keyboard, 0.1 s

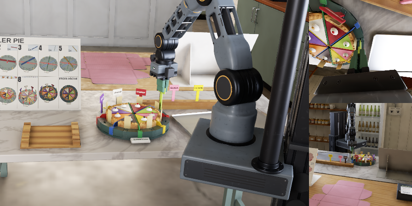R 75 584 1695, 0 100 0, 82 0 58, 3. Base. Camera 721, 3 36 93, 100 -8 0

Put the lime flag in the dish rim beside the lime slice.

> f4 x3
